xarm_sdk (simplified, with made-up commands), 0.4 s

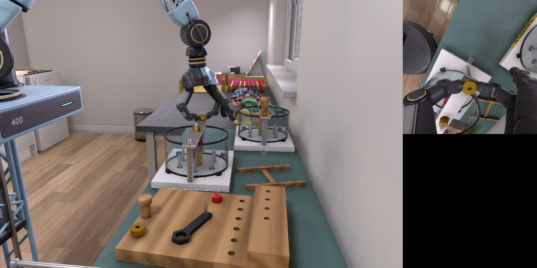R 542 344 142, 6 4 -100, 86 51 7, 25, tips 0 -26 157, 30 95 176, 0 22 159, -30 99 175. Camera 731 -689 406, -18 94 -29, 98 18 -1
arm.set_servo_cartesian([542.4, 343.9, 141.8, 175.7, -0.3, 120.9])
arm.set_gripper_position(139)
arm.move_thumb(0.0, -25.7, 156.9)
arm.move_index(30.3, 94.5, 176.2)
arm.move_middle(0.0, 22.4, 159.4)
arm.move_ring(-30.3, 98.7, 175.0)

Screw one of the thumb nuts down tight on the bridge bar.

arm.set_servo_cartesian([543.6, 341.3, 140.5, 176.2, 0.1, 76.7])
arm.set_gripper_position(143)
arm.move_thumb(0.0, -26.8, 157.0)
arm.move_index(30.3, 94.4, 176.3)
arm.move_middle(0.0, 23.5, 159.4)
arm.move_ring(-30.3, 99.7, 175.0)
